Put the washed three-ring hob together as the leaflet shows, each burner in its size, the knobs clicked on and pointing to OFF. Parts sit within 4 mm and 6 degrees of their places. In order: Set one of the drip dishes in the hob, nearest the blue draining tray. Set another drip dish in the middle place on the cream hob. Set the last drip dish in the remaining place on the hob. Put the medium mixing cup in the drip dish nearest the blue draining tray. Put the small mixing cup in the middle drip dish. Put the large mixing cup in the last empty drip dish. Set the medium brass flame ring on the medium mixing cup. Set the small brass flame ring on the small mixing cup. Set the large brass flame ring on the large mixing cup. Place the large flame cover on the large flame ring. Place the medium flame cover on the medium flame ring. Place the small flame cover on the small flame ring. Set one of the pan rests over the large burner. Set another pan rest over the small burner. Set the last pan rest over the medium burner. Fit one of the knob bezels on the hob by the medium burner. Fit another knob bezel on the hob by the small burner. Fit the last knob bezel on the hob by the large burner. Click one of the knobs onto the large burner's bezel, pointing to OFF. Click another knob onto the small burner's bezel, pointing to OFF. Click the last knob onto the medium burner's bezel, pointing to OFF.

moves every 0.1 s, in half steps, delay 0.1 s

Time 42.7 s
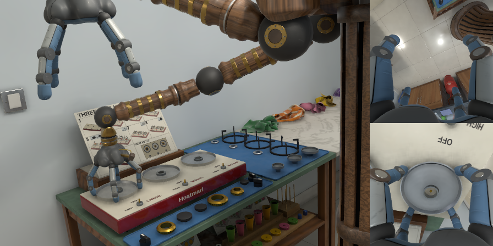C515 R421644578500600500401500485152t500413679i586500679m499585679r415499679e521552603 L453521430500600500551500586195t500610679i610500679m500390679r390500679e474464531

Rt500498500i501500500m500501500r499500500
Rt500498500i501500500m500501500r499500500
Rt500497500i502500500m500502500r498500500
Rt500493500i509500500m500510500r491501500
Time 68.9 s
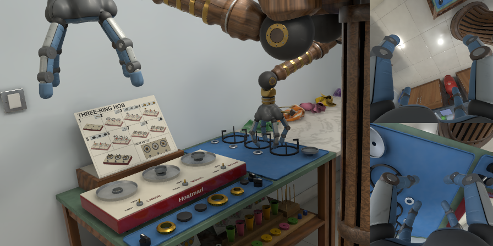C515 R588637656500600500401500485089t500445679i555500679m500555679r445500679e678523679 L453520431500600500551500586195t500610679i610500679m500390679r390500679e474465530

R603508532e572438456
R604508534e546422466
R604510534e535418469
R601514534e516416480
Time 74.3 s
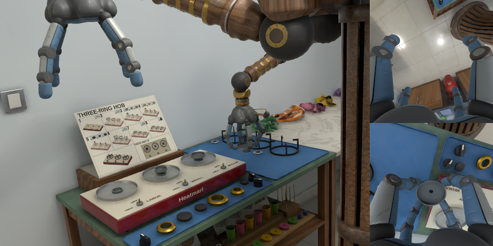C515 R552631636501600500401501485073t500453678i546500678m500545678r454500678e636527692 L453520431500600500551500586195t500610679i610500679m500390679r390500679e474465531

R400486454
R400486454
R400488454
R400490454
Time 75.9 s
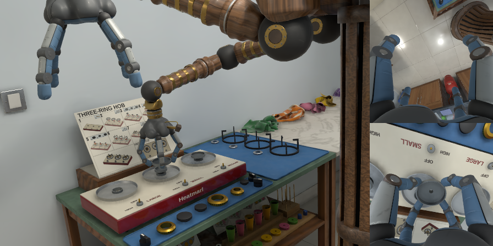C515 R462627597502600500401502485073t500453678i546500678m500545678r454500678e546536659 L453521430500600500551500586195t500610679i610500679m500390679r390500679e474464530

R402504459
R402508459
R404508460
R411510463e442502388
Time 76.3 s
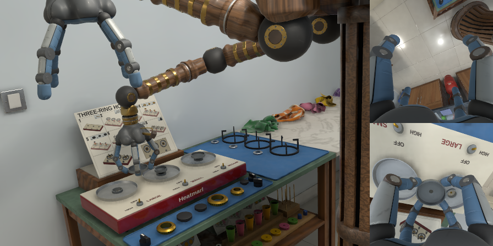C515 R440629587502600500401502485073t500453678i546500678m500545678r454500678e531536639 L453521430500600500551500586195t500610679i610500679m500390679r390500679e474464530

R419512467e449502383
R433516474e461510390
R454526483e474514406
R477522494
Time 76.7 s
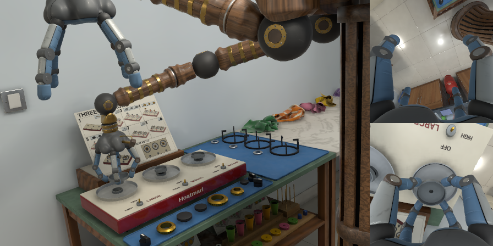C515 R423633579502600499401502485073t500453678i546500678m500545678r454500678e520538614 L453521430500600500551500586195t500610679i610500679m500390679r390500679e474464531

R494508501
hold
Ri485501495r516501494
R503498503
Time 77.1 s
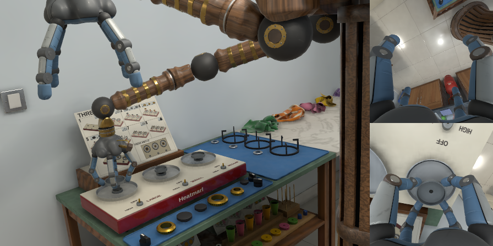C515 R420635579500600500401500485073t500453678i546500678m500545678r454500678e518539608 L453521430500600500551500586195t500610679i610500679m500390679r390500679e474464531

hold
hold
hold
hold
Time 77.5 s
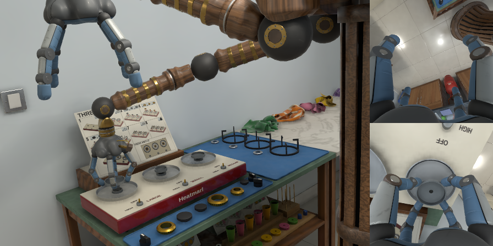C515 R420635579500600500401500485073t500453678i546500678m500545678r454501678e518539608 L453521430500600500551500586195t500610679i610500679m500390679r390500679e474464531

hold
R506496502
R509496502
R510496503
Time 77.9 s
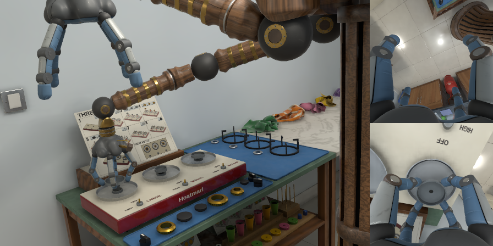C515 R420635579500600500401500485073t500453678i546500678m500545678r454501678e518539608 L453521430500600500551500586195t500610679i610500679m500390679r390500679e474464531

hold
hold
hold
R506500499
R507506498
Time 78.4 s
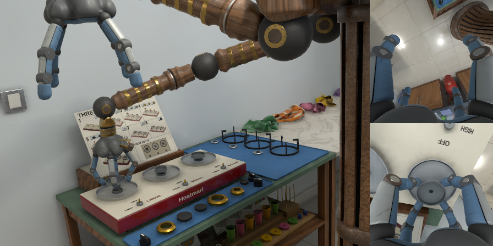C515 R421635579500600500401500485073t500453678i546500678m500545678r454501678e519539610 L453521430500600500551500586195t500610679i610500679m500390679r390500679e474464531

R507514498
R506518499
R504518501
R503514500
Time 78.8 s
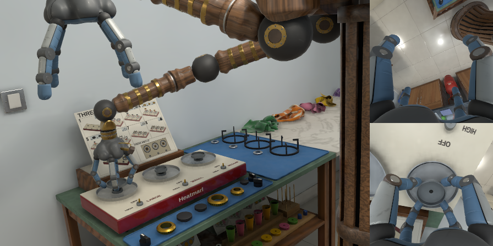C515 R422638579500600500401500485073t500453678i546500678m500545678r454501678e519541609 L453521430500600500551500586195t500610679i610500679m500390679r390500679e474464531

hold
R504500501
hold
hold
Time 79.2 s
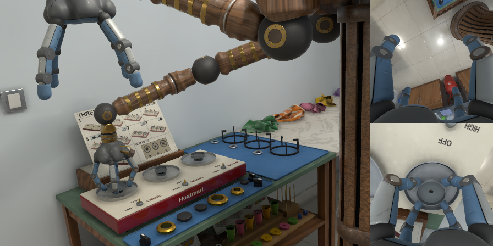C515 R421640579500600500401500485073t500453678i546501678m500546678r454501678e519542607 L453521430500600500551500586195t500610679i610500679m500390679r390500679e474464531

hold
R504496501t500505498i492500498m500492498r508501498
R504494501t500499500i499500500m500499500r501500500
Ri501500500m500501500r499500500
R504494501t500499500i501500500m500501500r498500500
Rt500498500i502500500m500502500r498500500
Rt500497500i502500500m500502500r498500500
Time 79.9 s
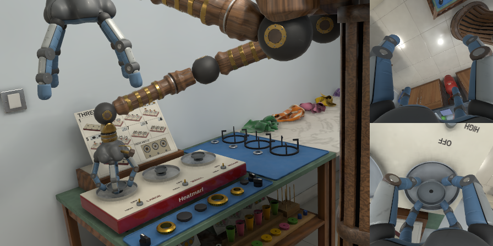C515 R421640579500600500401500485077t500451678i548500678m500548679r452501678e519542608 L453521430500600500551500586195t500610679i610500679m500390679r390500679e474464531

Rt500495500i505500500m500506500r495500500
Ri505500500
Rm500505500r496499500
hold
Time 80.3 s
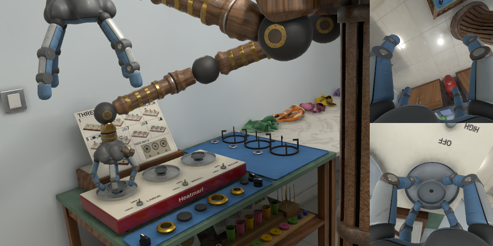C515 R421640579500600500401500485086t500446678i552500679m500552679r448501679e519542608 L453521430500600500551500586195t500610679i610500679m500390679r390500679e474464531

R506498499
Rr499500500
hold
hold
R509474495t500504500i495500500m500495500r504500500
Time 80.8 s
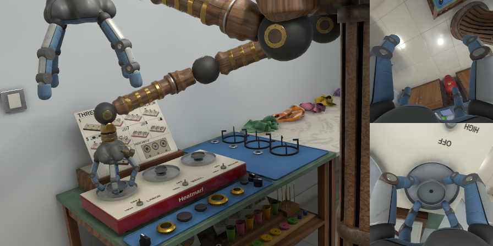C515 R421640579500600500401500485089t500446678i554500679m500555679r446500679e519542608 L453521430500600500551500586195t500610679i610500679m500390679r390500679e474464531

R516452487500502500500
R533450470500506500500t500504500r504500500e502476530
R552464452500508500500t500504500i496500500m500495500r504500500e505482535
R568482436500510500500t500500501i499500500m500499500r501500500e507496529
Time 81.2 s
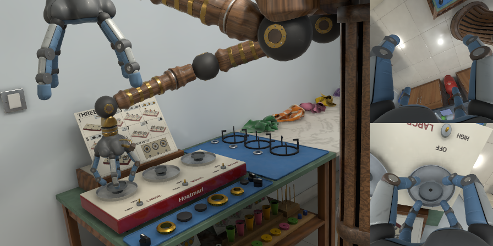C515 R425633575500600500401500487081t500450678i550500679m500550679r449500679e520538614 L453521430500600500551500586195t500610679i610500679m500390679r390500679e474464531

R575496424498510499500t500503500i494500499m500494499r506500499e509510518
R579508420500510497500t500501500i499500500m500498500r501500500e507518504
R579512423500512497500t500503499i496500499m500496499r504500499e504518498
R579512423498512499500t500508497i490500497m500490497r510500497e503516497
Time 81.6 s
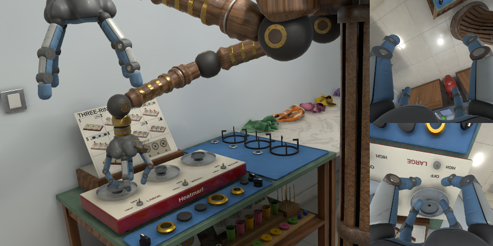C515 R440631560499600501400499495074t500452679i546500678m500546678r453500678e522538621 L453521430500600500551500586195t500610679i610500679m500390679r390500679e474464531

R579514423498512499500t500501500i498500500m500498500r502500500e502520491
R578522424498512499500t500504499i494500499m500494499r506500499e501524483
R574530426498510499500t500496502i506500502m500506502r495500502e501528477
R567544434498510499500e501538470
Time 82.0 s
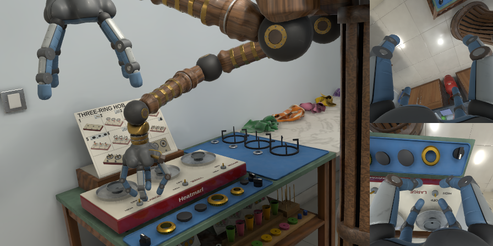C515 R456635543499600501400499505065t500456678i541500677m500541677r458500677e523542620 L453521430500600500551500586195t500610679i610500679m500390679r390500679e474464531

R558558444498508499500e504542470
R540556463500506500500m500503501e504536473
R522546482e504528480
R509526495
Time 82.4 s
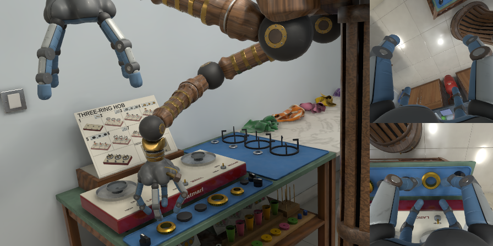C515 R468647530500600501401500511073t500453679i546500678m500546679r454500678e524550615 L453521430500600500551500586195t500610679i610500679m500390679r390500679e474464531

R506508499
hold
hold
hold
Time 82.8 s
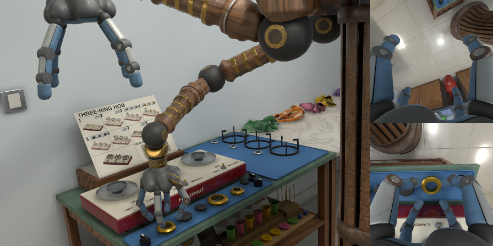C515 R469650530500600501401500511073t500453679i546500678m500546679r454500678e524552614 L453521430500600500551500586195t500610679i610500679m500390679r390500679e474464531

hold
hold
R500498500
hold
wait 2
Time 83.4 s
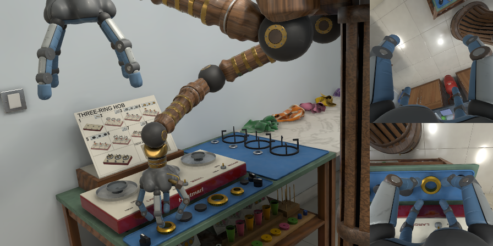C515 R469650529500600500401500511073t500453679i546500678m500546679r454500678e524552613 L453521430500600500551500586195t500610679i610500679m500390679r390500679e474464531

R503520503
R503538503498500499500
R504544501
R503536500t500503500i498500500m500497500r502500500
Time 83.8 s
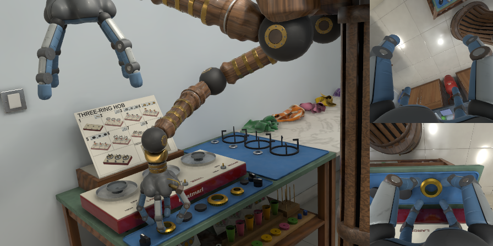C515 R469656530501600500401501511073t500453679i546500678m500546679r454500678e525554613 L453521430500600500551500586195t500610679i610500679m500390679r390500679e474464531

R504522501t500505500i492500500m500495500r507500500
R503508503t500505500i491500500m500495500r509500500
Rt500505500i496500500m500495500r504500500
Rt500500499i501500500m500495500r504500500
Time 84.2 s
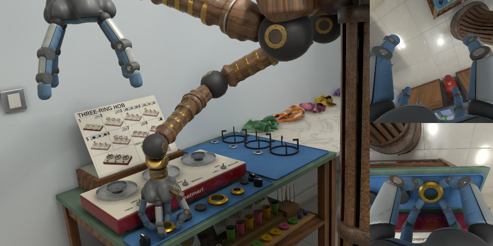C515 R469660530500600500401500511065t500458679i541501679m500542679r460500679e526557611 L453521430500600500551500586195t500610679i610500679m500390679r390500679e474464531

Rt500499500m500495500r499500500
Rt500505498i492499497m500495498r507500497
Rt500510497i485499495m500489495r513500495
Rt500514495i480500493m500484493r519500493
hold
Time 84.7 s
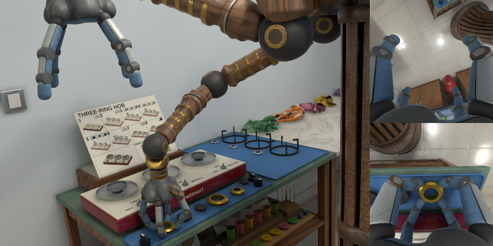C515 R469660530500600500401500511059t500459678i540500678m500538678r461500678e526557611 L453521430500600500551500586195t500610679i610500679m500390679r390500679e474464531

hold
R503474505e494482508
R506446515e494470523
R511426537e502464551
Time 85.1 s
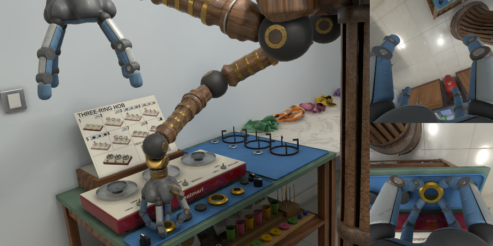C515 R469659530501600500401501511058t500460678i539501678m500538678r462500678e525556612 L453521430500600500551500586195t500610679i610500679m500390679r390500679e474465531

R520420561e511460571
R523426579e521464582
R527436587e530470584
R528452595e537474584
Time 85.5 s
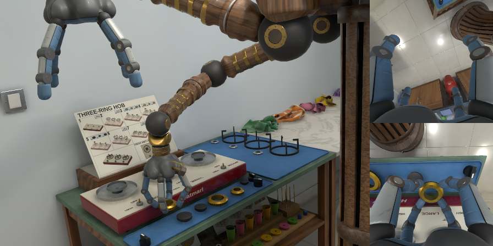C515 R472643542500600500401500511058t500460678i539501678m500538678r462500678e528548628 L453521430500600500551500586195t500610679i610500679m500390679r390500679e474464531

R530462602e544476585
R530470605e549480582
R533476605e555478581
R533482608e559482577
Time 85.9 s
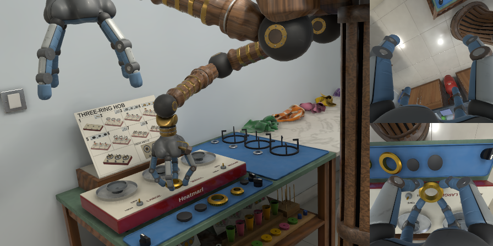C515 R478634563500600499401500511058t500460678i539501678m500538678r462500678e538542647 L453521430500600500551500586195t500610679i610500679m500390679r390500679e474464530

R532486606e563484572
R532492606e565486566
R532494606e566484562
R533496608e570488557
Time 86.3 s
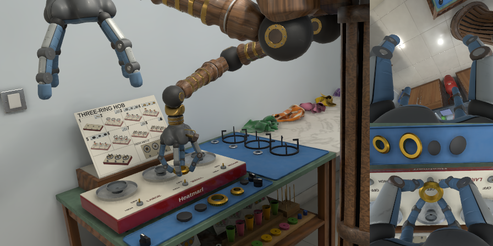C515 R485631587500600499401500511058t500460678i539501678m500538678r462500678e553539664 L453521430500600500551500586195t500610679i610500679m500390679r390500679e474464530

R532496606e571488553
R532496606e569482549
R533496608e570484544
R532494606e572484541
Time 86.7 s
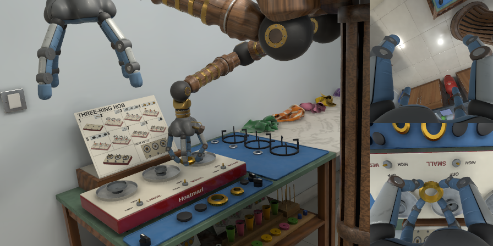C515 R492631610500600500401500511058t500460678i539501678m500538678r462500678e569535676 L453521430500600500551500586195t500610679i610500679m500390679r390500679e474464530

R532494606e567484535
R532496603e566484530
R530502597e558488524
R523512576e540496515
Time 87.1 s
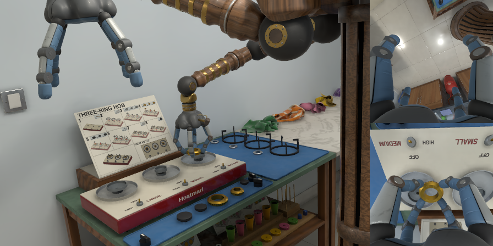C515 R498630634500600500401500511058t500460678i539501678m500538678r462500678e585531685 L453521431500600500551500586195t500610679i610500679m500390679r390500679e474464530

R516518550
R508512522
hold
hold
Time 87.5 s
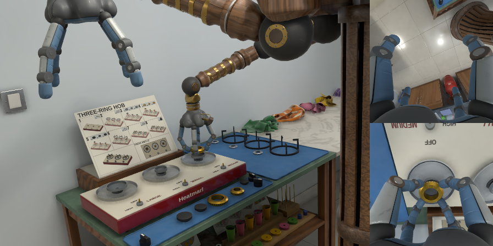C515 R502633646500600499401501511058t500460678i539501678m500538678r462500678e593531687 L453520431500600500551500586195t500610679i610500679m500390679r390500679e474464530

hold
Rr517501493
hold
hold
hold
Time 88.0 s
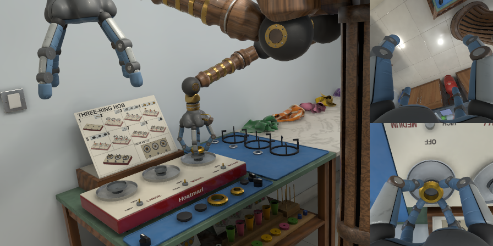C515 R502633646501600500401501511058t500460678i539501678m500538678r462501678e593531687 L453521431500600500551500586195t500610679i610500679m500390679r390500679e474464530

hold
R500498497
hold
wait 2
R501502498
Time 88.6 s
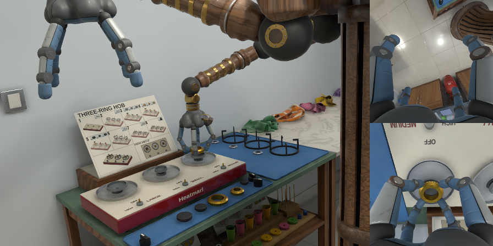C515 R501633646501600500401501511058t500460678i539501678m500538678r462501678e592531687 L453521431500600500551500586195t500610679i610500679m500390679r390500679e474464530

R503506497
R503510497
R501514498
R503514500
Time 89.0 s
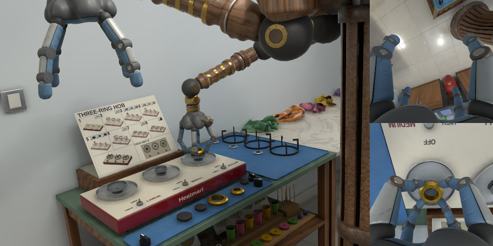C515 R502636645501600500401501511058t500460678i539501678m500538678r462501678e592533687 L453521431500600500551500586195t500610679i610500679m500390679r390500679e474464530

R503510500
hold
R501500498i482500493m500486495
hold
hold
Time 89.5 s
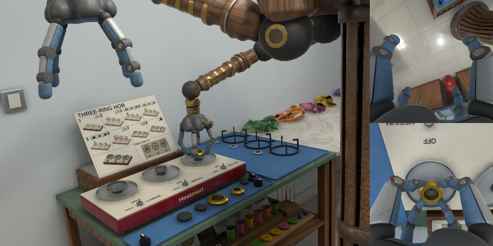C515 R502637646501600500401501511058t500460678i539501678m500538678r462501678e592534686 L453520431500600500551500586195t500610679i610500679m500390679r390500679e474464530

hold
R501498498t500506498i491500497m500493498r509500497
R501496498t500499500i499500500m500499500r501500500
Ri501500500m500501500r499500500
Rt500498500i502500500m500501500r499500500
Rt500498500m500502500r498500500
Rt500497500i502500500m500503500r498500500
Rt500497500i503500500m500504500r496500500
Ri504500500m500504500r496500500
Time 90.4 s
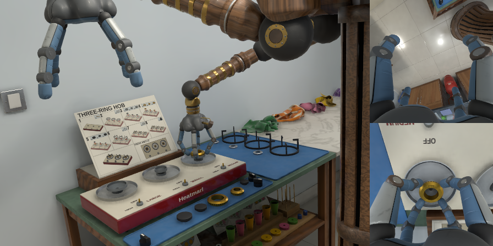C515 R501637646500600500401501511064t500457678i542501679m500541679r459501679e592534687 L453521431500600500551500586195t500610679i610500679m500390679r390500679e474464530

Rt500498500i503499500m500504500r496500500
R504494498t500502500i497499500m500497500r503499500
R505472494t500504500
R509452486i496499500e501474506
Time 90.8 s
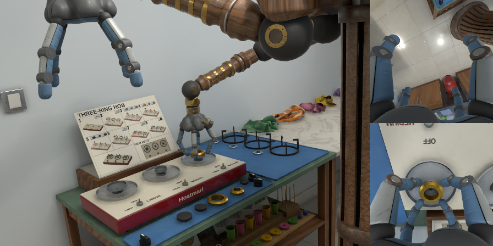C515 R502637645501600500401501511070t500455678i545501679m500545679r455501679e592534687 L453521431500600500551500586195t500610679i610500679m500390679r390500679e474464530

R522454467500498500500t500501500i497499499m500498499r502500499e501472506
R537468442t500505498i491500497m500492497r508500497e500486503
R549486421500496500500t500501500i498500500m500498500r502500500e498502499
R555500408t500504499i494500498m500494498r506500498e494516495
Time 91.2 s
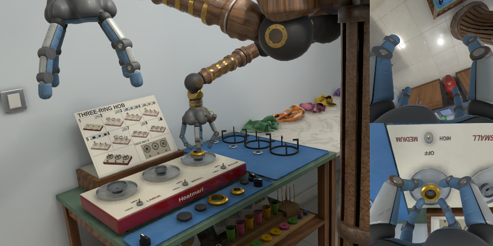C515 R506628638500600500401500510061t500459678i539500678m500539678r461500678e593529688 L453521431500600500551500586195t500610679i610500679m500390679r390500679e474464530

R557510402500496500500t500507498i491500497m500490497r510500497e488522493
R559514403498496499500t500499501i504500501m500504501r496500501e482524490
R557514405498496499500
R559518406500496500500m500509503r491500503
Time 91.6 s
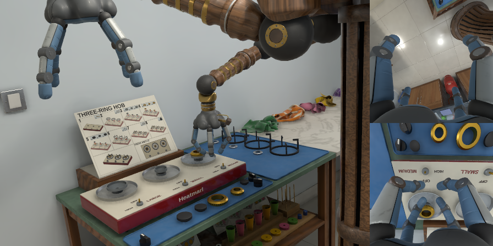C515 R518630618500600500400500507047t500465677i532500676m500532676r468500676e592532687 L453521431500600500551500586195t500610679i610500679m500390679r390500679e474464530

R558526408500494500500
R556536409e466548475
R549552418498496499500e467554471
R542566433e476558470
